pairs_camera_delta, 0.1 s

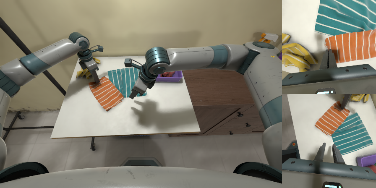R -38 -3 624, -35 40 84, 35 -78 52, 30. L -276 -86 782, 4 60 80, 61 62 -49, 2. Base. Head 0 56. Camera 1446, 0 -56 -83

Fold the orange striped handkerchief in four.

R: position x=+0 y=+0 z=+0 | L: position x=+0 y=+1 z=+0 rotation rx=+0.0 ry=+0.0 rz=+0.0 grip=+3 | base forward=+0 left=+0 turn_left=+0.0 | head pan=+0.1 tilt=-0.2
